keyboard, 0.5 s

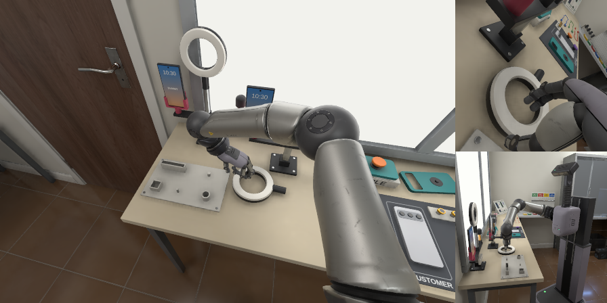R 29 513 376, 0 100 -1, 96 -1 -29, 45, tips 13 10 104, 20 68 105, 6 68 105, -9 34 56. Base. Head -10 48. Camera 1361, 0 74 67, 100 0 0

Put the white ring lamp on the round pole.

> a1 f32 w1 i1 x14 thumb 0 6 0 index 0 -7 0 middle 0 -8 0
